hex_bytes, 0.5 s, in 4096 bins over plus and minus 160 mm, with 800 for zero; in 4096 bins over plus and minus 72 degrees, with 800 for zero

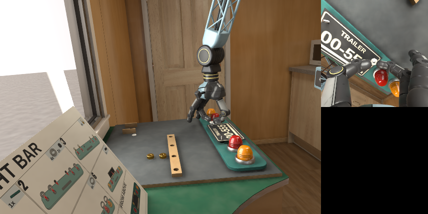R 192 325 904, -1 100 0, -66 0 75, 11, tips 0 -20 158, 30 100 174, 0 15 160, -30 100 174. Base. Camera 381, -2 26 97, 100 9 0

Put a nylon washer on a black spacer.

80B804897800800800FFF800800800800800800800800800800800800800800800
